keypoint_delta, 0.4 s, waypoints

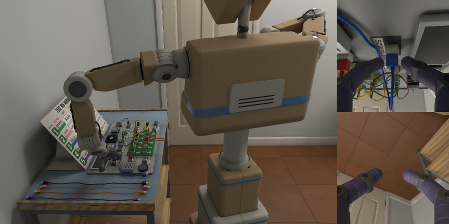R 437 541 1276, -7 98 16, -89 1 -45, 26, tips 0 -21 146, 0 21 147. L -294 731 1000, 7 76 65, -100 2 8, 21, tips 0 19 146, 0 -19 147. Base. Camera 772, -2 45 89, 100 5 0

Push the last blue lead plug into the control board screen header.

R500500500504500502496500498t500499500i500501500 L503436485485516478495515484t500502500i500499500 B500500500
